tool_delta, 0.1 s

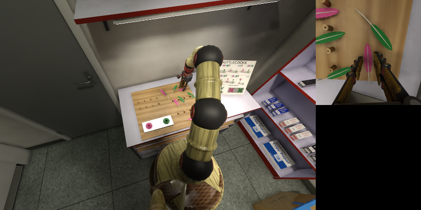R 233 868 716, -4 100 -2, -37 1 93, 31. Camera 902, 0 85 52, 100 0 0

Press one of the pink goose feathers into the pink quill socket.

R501499501500500500487
